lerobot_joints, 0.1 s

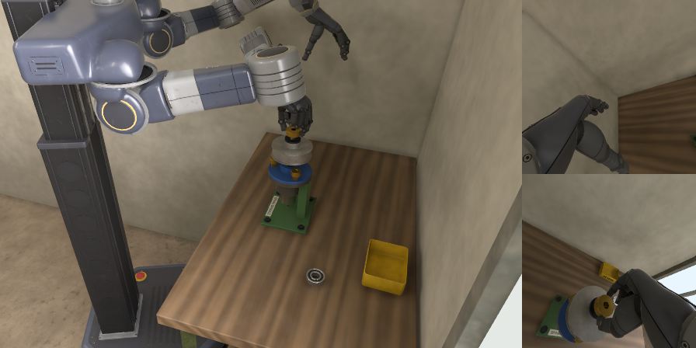R joints 9 104 -95 98 73 -104 123, 459 -37 288, 0 0 -100, 79 -61 0, 25, tips 15 17 124, 15 70 125, 7 43 74, -10 40 66, -21 39 60. L joints 37 95 -63 85 65 -91 43, 582 176 407, 0 0 -100, -100 -1 0, 96, tips 15 12 123, 21 -106 124, 4 -106 125, -13 -107 122, -28 -104 102. Torso joints 581. Base. Camera 248 -970 821, 11 81 -58, 99 -12 2
{"right_j1.pos": 9.5, "right_j2.pos": 104.4, "right_j3.pos": -95.1, "right_j4.pos": 98.3, "right_j5.pos": 72.9, "right_j6.pos": -104.5, "right_j7.pos": 123.0, "right_grip.pos": 26, "right_thumb_x.pos": 15.0, "right_thumb_y.pos": 17.3, "right_thumb_z.pos": 124.2, "right_index_x.pos": 14.8, "right_index_y.pos": 70.3, "right_index_z.pos": 125.0, "right_middle_x.pos": 6.7, "right_middle_y.pos": 43.4, "right_middle_z.pos": 74.5, "right_ring_x.pos": -9.7, "right_ring_y.pos": 39.9, "right_ring_z.pos": 65.8, "right_little_x.pos": -21.0, "right_little_y.pos": 38.7, "right_little_z.pos": 59.9, "left_j1.pos": 37.4, "left_j2.pos": 94.8, "left_j3.pos": -62.5, "left_j4.pos": 85.3, "left_j5.pos": 65.3, "left_j6.pos": -91.4, "left_j7.pos": 42.9, "left_grip.pos": 100, "left_thumb_x.pos": 15.1, "left_thumb_y.pos": 12.0, "left_thumb_z.pos": 123.1, "left_index_x.pos": 21.1, "left_index_y.pos": -105.7, "left_index_z.pos": 124.2, "left_middle_x.pos": 4.0, "left_middle_y.pos": -106.2, "left_middle_z.pos": 125.3, "left_ring_x.pos": -12.5, "left_ring_y.pos": -106.9, "left_ring_z.pos": 121.5, "left_little_x.pos": -28.1, "left_little_y.pos": -104.4, "left_little_z.pos": 102.2, "t1.pos": 580.6, "forward.pos": 0.0, "left.pos": 0.0, "turn_left.pos": 0.0}

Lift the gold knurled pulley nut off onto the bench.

{"right_j1.pos": 12.4, "right_j2.pos": 104.5, "right_j3.pos": -94.5, "right_j4.pos": 101.8, "right_j5.pos": 70.6, "right_j6.pos": -100.5, "right_j7.pos": 116.8, "right_grip.pos": 24, "right_thumb_x.pos": 15.7, "right_thumb_y.pos": 18.4, "right_thumb_z.pos": 124.0, "right_index_x.pos": 14.8, "right_index_y.pos": 66.3, "right_index_z.pos": 125.0, "right_middle_x.pos": 6.6, "right_middle_y.pos": 43.5, "right_middle_z.pos": 74.6, "right_ring_x.pos": -9.8, "right_ring_y.pos": 40.5, "right_ring_z.pos": 64.9, "right_little_x.pos": -20.7, "right_little_y.pos": 38.8, "right_little_z.pos": 60.0, "left_j1.pos": 37.3, "left_j2.pos": 94.9, "left_j3.pos": -62.5, "left_j4.pos": 85.3, "left_j5.pos": 65.3, "left_j6.pos": -91.4, "left_j7.pos": 43.0, "left_grip.pos": 100, "left_thumb_x.pos": 15.1, "left_thumb_y.pos": 12.0, "left_thumb_z.pos": 123.1, "left_index_x.pos": 21.1, "left_index_y.pos": -105.6, "left_index_z.pos": 124.2, "left_middle_x.pos": 4.0, "left_middle_y.pos": -106.2, "left_middle_z.pos": 125.3, "left_ring_x.pos": -12.5, "left_ring_y.pos": -106.9, "left_ring_z.pos": 121.5, "left_little_x.pos": -28.1, "left_little_y.pos": -104.4, "left_little_z.pos": 102.2, "t1.pos": 580.6, "forward.pos": 0.0, "left.pos": 0.0, "turn_left.pos": 0.0}
